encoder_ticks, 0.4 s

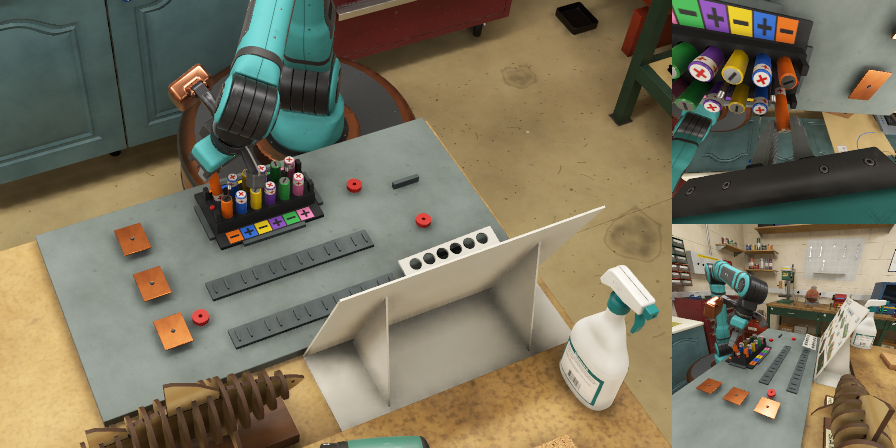R joints 23 5 95 -19 93 126, 580 -306 107, -34 -21 -92, 53 -85 0, 18. Base. Camera 1774 -478 1411, -61 20 -77, 26 96 5
2315,2106,3131,1827,3108,3481,18,0,0,2048

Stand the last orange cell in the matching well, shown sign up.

2393,2059,3164,2047,2967,3322,16,0,0,2048
